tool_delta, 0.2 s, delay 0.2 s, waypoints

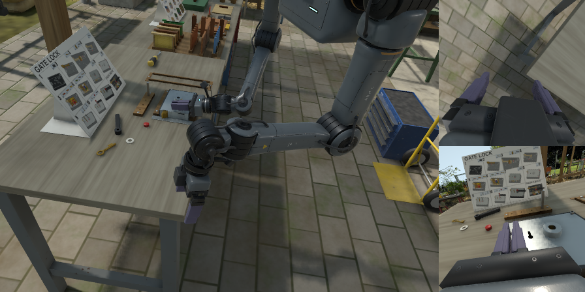R -119 700 1076, -98 17 13, 13 0 99, 8. L -26 617 501, -17 98 -5, -30 0 95, 94. Base. Camera 761, 6 64 76, 100 -10 0

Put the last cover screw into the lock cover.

R501500498500498500492 L500500500500499500500 B500500500
